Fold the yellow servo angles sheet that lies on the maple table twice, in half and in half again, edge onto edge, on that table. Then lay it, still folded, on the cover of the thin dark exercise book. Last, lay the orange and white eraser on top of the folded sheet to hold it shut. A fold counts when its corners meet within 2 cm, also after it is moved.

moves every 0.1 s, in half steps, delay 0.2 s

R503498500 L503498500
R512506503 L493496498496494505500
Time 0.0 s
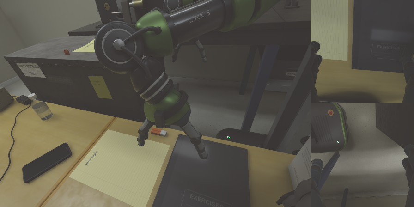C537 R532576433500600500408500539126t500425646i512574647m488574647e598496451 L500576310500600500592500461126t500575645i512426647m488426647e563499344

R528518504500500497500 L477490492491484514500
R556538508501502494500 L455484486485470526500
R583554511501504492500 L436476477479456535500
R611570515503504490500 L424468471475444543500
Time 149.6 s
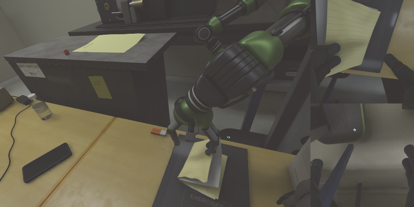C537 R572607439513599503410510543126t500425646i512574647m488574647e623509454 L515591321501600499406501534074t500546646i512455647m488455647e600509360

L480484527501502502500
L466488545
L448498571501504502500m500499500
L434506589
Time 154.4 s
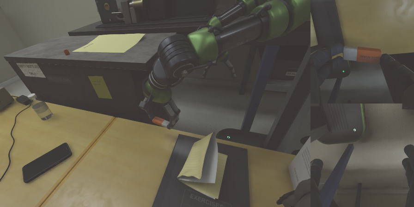C537 R572607439513599503410510543126t500425646i512574647m488574647e623509454 L495589346500600500420500561058t500537645i512463647m488463647e591509353

L543492454499548498500
L544494452500550500500
L544496452500550500500
L544496452500550500500
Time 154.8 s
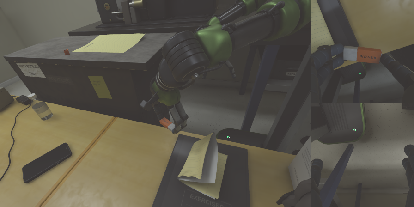C537 R572607439513599503410510543126t500425646i512574647m488574647e623509454 L502587338500600500440500580058t500537645i512463647m488463647e591509354

L544496452499548498500
L543496451499548498500
L543496451499548498500
L544496452500550500500
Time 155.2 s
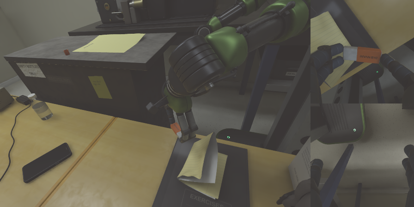C537 R572607439513599503410510543126t500425646i512574647m488574647e623509454 L509586330500600500465500594058t500537645i512463647m488463647e589509353

L544496452500550500500
L544496452500548500500
L543496454499546498500
L541496458499544498500
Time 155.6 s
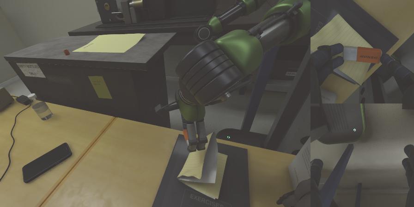C537 R572607439513599503410510543126t500425646i512574647m488574647e623509454 L516586322499600500493500600058t500537645i512463647m488463647e587509351

L529496471500530497500
hold
L506498495499506498500
hold
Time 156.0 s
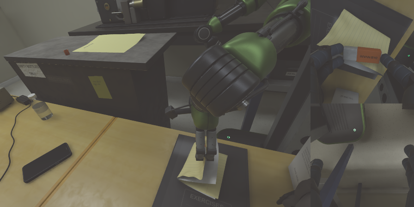C537 R572607439513599503410510543126t500425646i512574647m488574647e623509454 L521586316500600500512500599058t500537645i512463647m488463647e585509350

hold
hold
L506512495
L511526492
L519540486
